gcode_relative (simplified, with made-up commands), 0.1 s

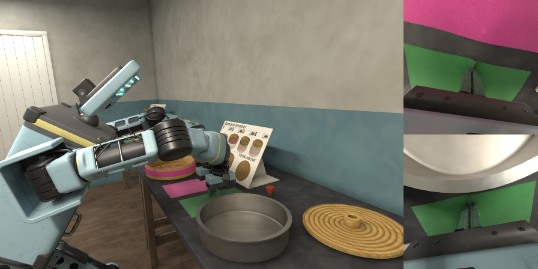R 602 -97 817, 0 0 -100, -99 -15 0, 2. L 589 6 818, 0 0 -100, 99 14 0, 2. Base. Camera 316 -956 1267, 24 95 -18, 96 -26 -6

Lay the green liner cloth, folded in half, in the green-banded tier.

T1 G91 G1 X0.0 Y0.1 Z1.0 A0.0 B0.0 C0.0 S0.8
T2 G91 G1 X0.0 Y-0.2 Z1.2 A0.0 B0.0 C0.0 S3.0
